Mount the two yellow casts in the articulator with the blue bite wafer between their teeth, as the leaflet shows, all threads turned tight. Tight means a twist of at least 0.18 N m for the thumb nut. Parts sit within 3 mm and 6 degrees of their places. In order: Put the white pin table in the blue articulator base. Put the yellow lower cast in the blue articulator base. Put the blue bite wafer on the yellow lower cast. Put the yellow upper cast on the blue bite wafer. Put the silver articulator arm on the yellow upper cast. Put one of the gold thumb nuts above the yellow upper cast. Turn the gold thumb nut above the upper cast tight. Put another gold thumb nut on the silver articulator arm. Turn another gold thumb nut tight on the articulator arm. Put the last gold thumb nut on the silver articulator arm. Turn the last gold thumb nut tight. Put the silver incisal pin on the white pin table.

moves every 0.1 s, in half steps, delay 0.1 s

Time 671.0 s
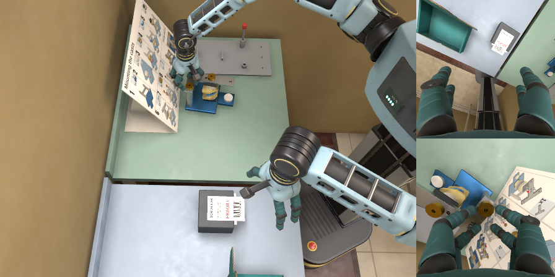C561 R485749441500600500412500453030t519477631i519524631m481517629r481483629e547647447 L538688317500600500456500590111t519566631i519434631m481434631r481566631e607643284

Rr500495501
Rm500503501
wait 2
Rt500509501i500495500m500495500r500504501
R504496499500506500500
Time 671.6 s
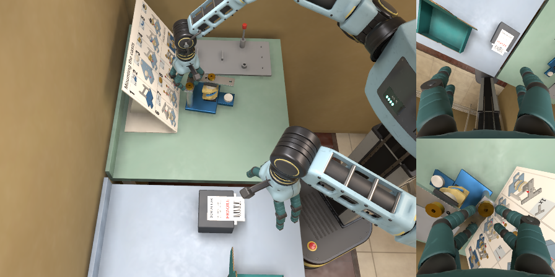C561 R485749441500600500412500453029t519478631i519523631m481523631r481478631e547647447 L539688317500600500456500590111t519566631i519434631m481434631r481566631e607643284

R506496500500516500500t500504500i500495500m500495500
R506496500499524502500t500499499i500499500m500495500r500505500
R506498500499522502500t500505498i500496499m500497499r500504499
R506498500502514501500t500510497i500490496m500492497r500509496
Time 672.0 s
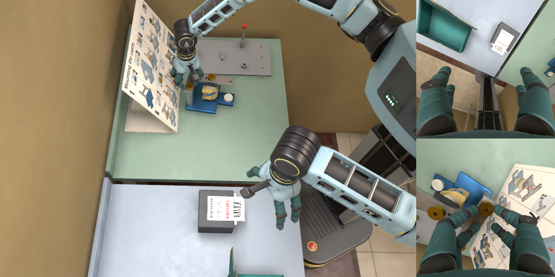C561 R486748441500600500407500463023t519481631i519521631m481517631r481483631e547646447 L539688317500600500456500590111t519566631i519434631m481434631r481566631e607643284

Rt500514496i500484494m500487494r500514494
Ri500483494m500487495r500513495
Ri500483494
Rm500496499
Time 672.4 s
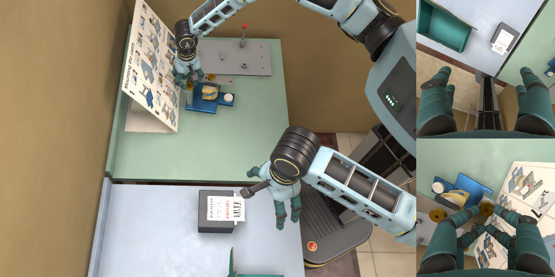C561 R486748442500600501406500465019t519484631i519520631m481507627r481494627e547646446 L539688317500600500456500590111t519566631i519434631m481434631r481566631e607643284

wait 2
R502498499500498500500t500506498i500491497m500498499r500502499
R501498498500496500500t500501500i500501500m500500499r500499500
R501498498499490502500t500498500i500502500m500502500r500498500
R501498498499484502500t500496500i500504500m500504500r500496500
R501498498500480500500t500494500i500507500m500510502r500490502
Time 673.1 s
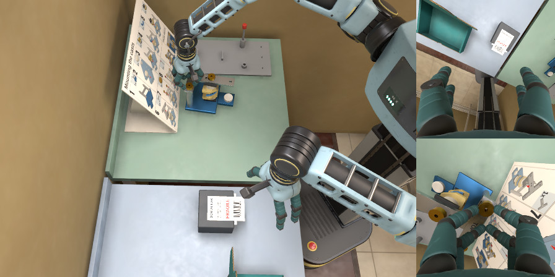C561 R486748442500600501407500463022t519482631i519521631m481507627r481492627e547646446 L539688317500600500456500590111t519566631i519434631m481434631r481566631e607643284

R501498498500480500500t500494500i500505500m500512503r500488503
Rt500497500i500501500m500511503r500488503
Ri500498500m500508502
Rm500505501r500495501
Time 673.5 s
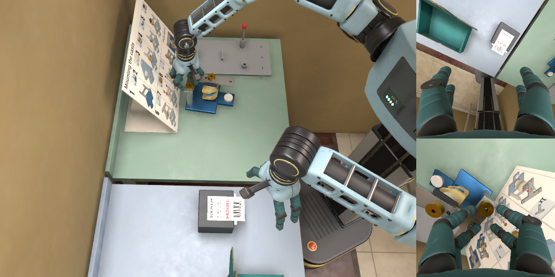C561 R485749441500600500412500453033t519476631i519526631m481519630r481481630e547647447 L538688317500600500456500590111t519566631i519434631m481434631r481566631e607643284

Rm500504501r500497501
hold
hold
R504498499500502500500t500505500i500495500m500496500r500504500
R504498499500506500500r500505500
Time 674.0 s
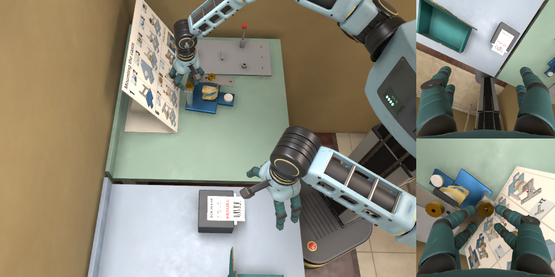C561 R486748441500600500412500453030t519477631i519523631m481523631r481477631e547647447 L538688317500600500456500590111t519566631i519434631m481434631r481566631e607643284

R506498500500516500500t500505500i500495500m500495500
R506498500500524500500t500506500i500499500m500496500r500505500
R508498500500522500500t500501500m500496500r500505500
R506498500500514500500t500502499i500498499m500499500r500501500
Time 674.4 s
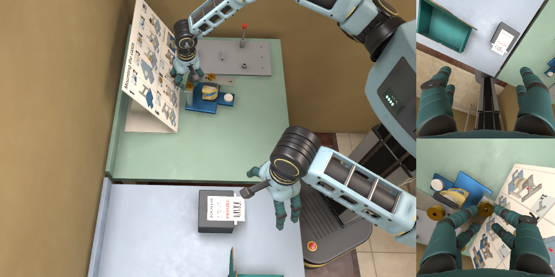C561 R486749441500600500407500463023t519481632i519521631m481518631r481483631e547646446 L539688317500600500456500590111t519566631i519434631m481434631r481566631e607643284

Rt500505498i500491497m500494498r500506498
Rt500509497i500484495m500489496r500511496
Rt500511496i500482494m500486494r500514494
hold
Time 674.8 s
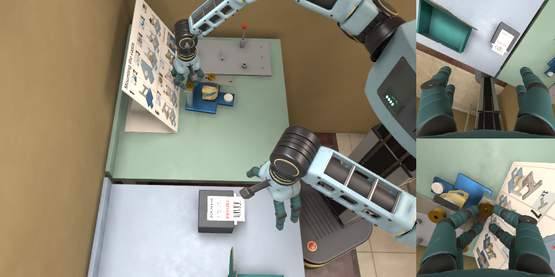C561 R486749441500600500406500465020t519482631i519519631m481509628r481492628e547646446 L538688317500600500456500590111t519566631i519434631m481434631r481566631e607643284

Rt500512496i500483494m500493497r500507497
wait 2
Rt500506498i500491497m500498499r500502499
R502496499500496500500t500499500i500499500m500500499r500500499
R502496499500490500500t500497500i500502500m500502500r500498500
R501496498500482500500t500496500i500504500m500504500r500496500
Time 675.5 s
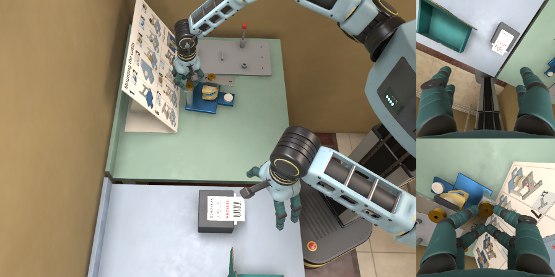C561 R486749441500600500407500464022t519481631i519520631m481508627r481494627e547646446 L539688317500600500456500590111t519566631i519434631m481434631r481566631e607643284

R501498498500480500500t500495500i500506500m500509502r500489502
R501498498500480500500t500495500m500511503r500487503
Rt500498500i500501500m500511503r500488503
Rm500509502r500491502
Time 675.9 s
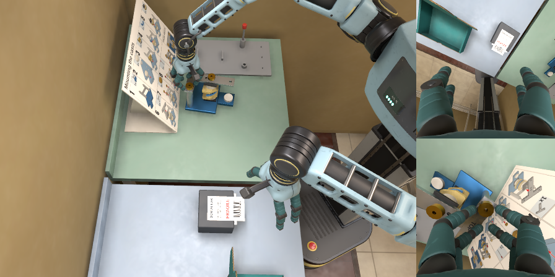C561 R486749441500600500411500454032t519476631i519525631m481516629r481484629e547647447 L539688317500600500456500590111t519566631i519434631m481434631r481566631e607643284

Rm500506502
Rr500497501
hold
hold
